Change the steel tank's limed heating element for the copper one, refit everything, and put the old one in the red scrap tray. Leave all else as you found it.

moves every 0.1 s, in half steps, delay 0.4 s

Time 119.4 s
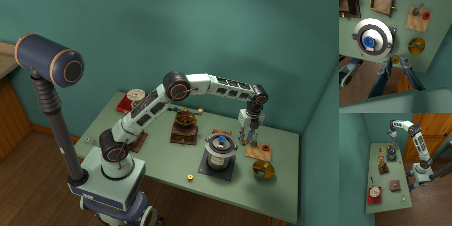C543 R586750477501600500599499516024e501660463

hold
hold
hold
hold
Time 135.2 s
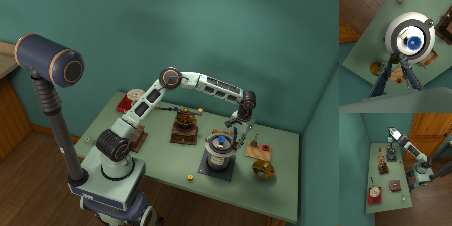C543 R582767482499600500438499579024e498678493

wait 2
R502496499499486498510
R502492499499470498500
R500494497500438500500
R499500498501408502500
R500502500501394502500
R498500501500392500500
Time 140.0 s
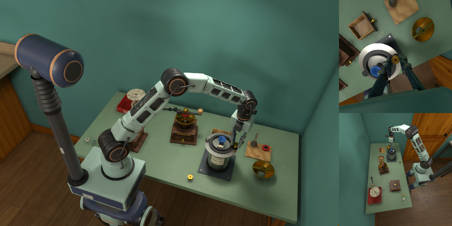C543 R582766482501600501568500427024e501664471

R500498500498606501500
R500498500498604501500
R500498500497604500500
R500498500497604500500
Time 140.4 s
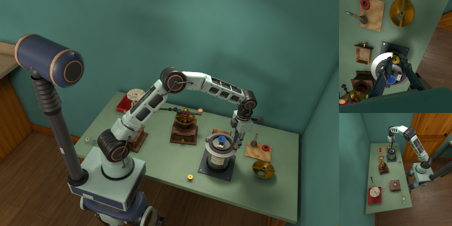C543 R582766482500600501496501400024e500666477

R500498500497606500500
R500498500498606501500
R502498499498606501500e496520530
R502498499497604500500
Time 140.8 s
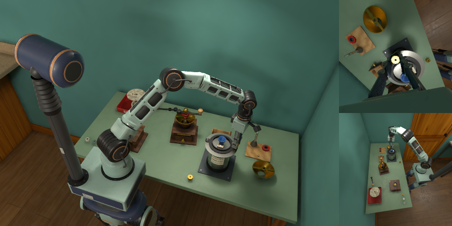C543 R582766482500600500435500424024e500668481

R502498499497604500500
R502498499497604500500
R502498499499606498500
R503498500499600498500
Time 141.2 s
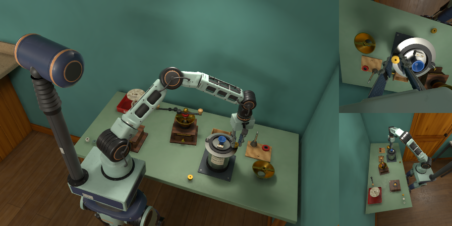C543 R582766482500600501400500494024e499671486

R503496500500560500500
R503496500500522500500
hold
hold
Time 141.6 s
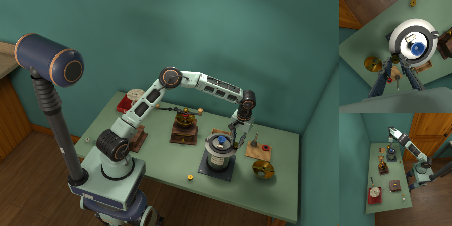C543 R582766482500600500425500566024e498675491

R500500500500500500500
hold
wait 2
R502498499500486500510
R502498499500470500500
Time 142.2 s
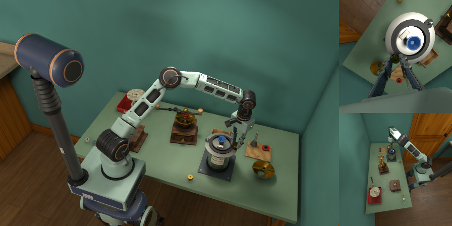C543 R582766482500600500438500579024e498677493

R502498499500438500500
R500500500500408500500
R500500500502396499500
R500500500502392499500
R500500500500392500500
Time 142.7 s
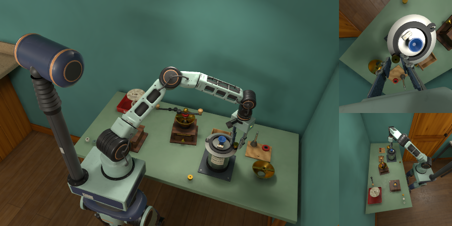C543 R582766482500600500421500561035e498675491

R500500500500390500500e505488479
R498500501501392502500
R500500500501392502500
R500498500500390500500
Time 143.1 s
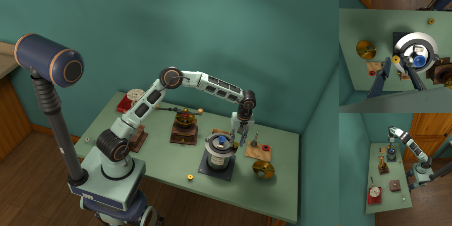C543 R582766482500600500400500496035e498672487

R500500500500392500500
R498500501501392502500
R500500500501392502500
R500500500503392500500
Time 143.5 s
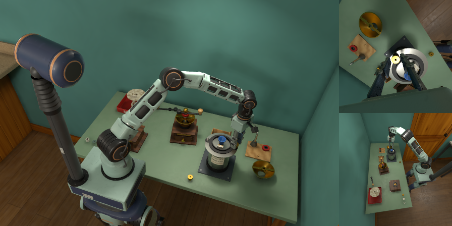C543 R583766482500600500434500424035e499669482

R500500500503392500500
R499500498500392500500
R500500500500392500500
R500500500502392499500e505494479
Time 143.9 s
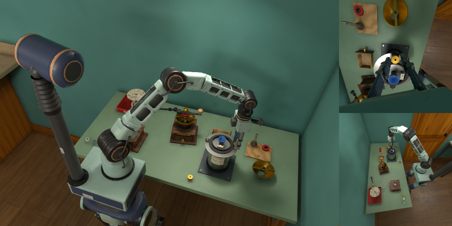C543 R582766482500600500521500402035e501665474

R500500500503392500500
R498500501501392502500
R500500500500392500500
R500500500502392499500
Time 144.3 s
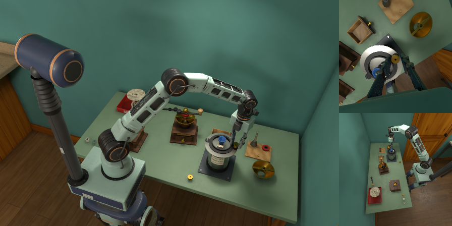C543 R582766482500600500580500439035e502664470

R500500500503390500500
R500500500501392502500
R500500500500392500500
R498500501502392499500
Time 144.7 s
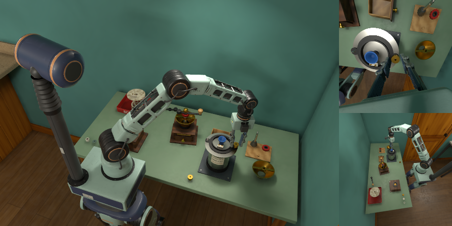C543 R582766482500600500597500526035e504663463

R500500500503398500483
R500500500502426499500
R500502500500464500500
R498500501500522500500
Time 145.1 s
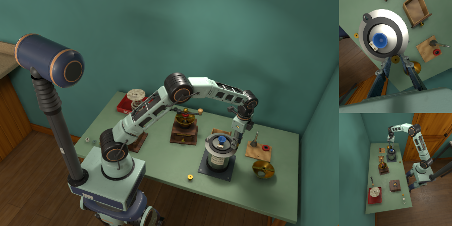C543 R582766482500600500547500588035e505663457

R500500500500574500500
R500500500500596500500
R500500500498600501500
R500500500498600501500
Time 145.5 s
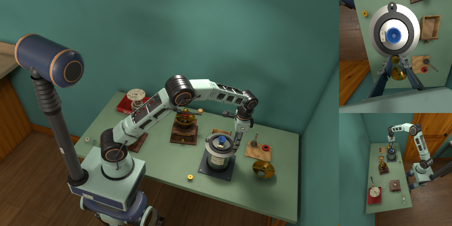C543 R582766482500600500517500599025e506663455

R500500500497600500500
R500500500497600500500e491502533
R500500497498598501500
R500500497498598501500
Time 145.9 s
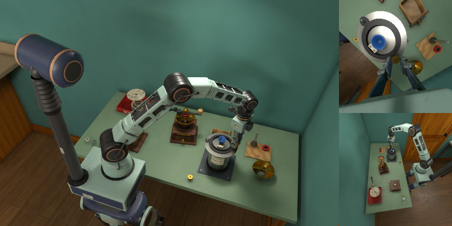C543 R582766482500600501576500565024e505663459

R499500498498598501500
R499500498498598501500
R499500498498598501500
R499500498498600501500
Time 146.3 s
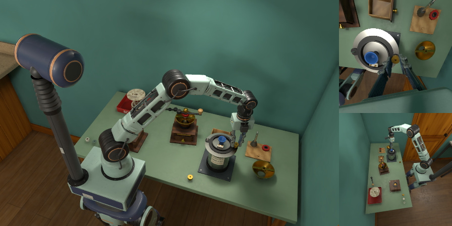C543 R582766482500600501599500487024e503663466

R499500498497598502500
R499498498497598502500
R499498498498590501500
R499498498500558500500
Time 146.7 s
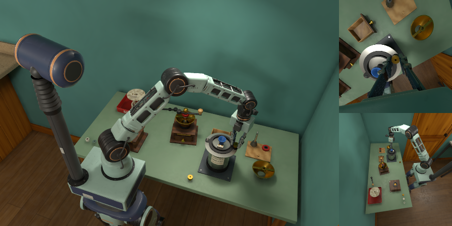C543 R582766482501600501565500424024e501664471

R499498498500522500500
hold
hold
R499498498500498500517
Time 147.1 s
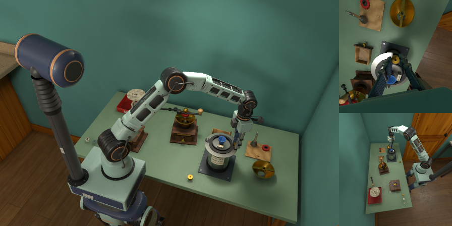C543 R583766482500600500512500401024e501665474

hold
R500498500500500500500
hold
R500498500
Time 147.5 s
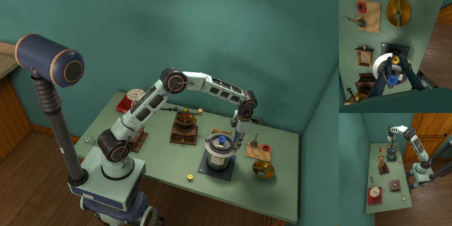C543 R582766482500600500508500400026e501666475

R500478500
R494454499500498500500
R473440492500490500500
R447440484500482500500e446444489
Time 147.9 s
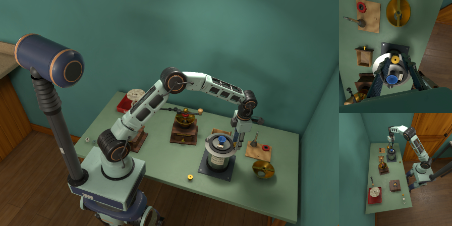C543 R582766482500600500508500400042e501666475

R424458475500478500500
R412478472498478501500
R405492469498478501500
R405498469500478500500
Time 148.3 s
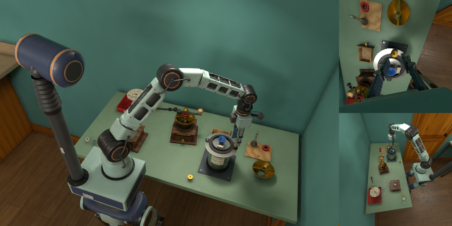C543 R578756480500600500512500401042e497661473

R404508468500476503500
R408518470500476503503
R414536472500478503500
R419552476498478501500
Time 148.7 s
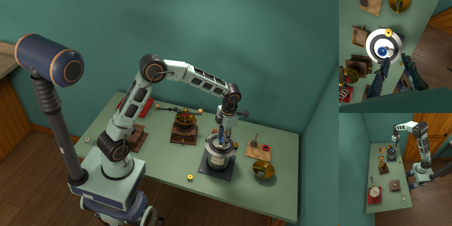C543 R557752473501600500531500405042e477644466

R433570478498478501500
R446584482500478503500
R461592486501478502500
R471594491500478500500
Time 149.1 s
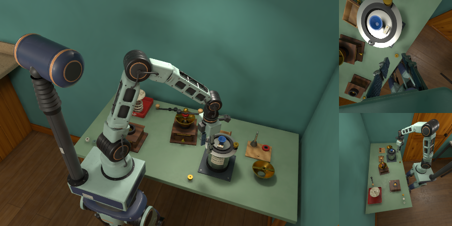C543 R540758468500600500545500411045e468639460

R480594492500478500500
R487594495500478500500
R493580497500482500500
R497560500500486500500
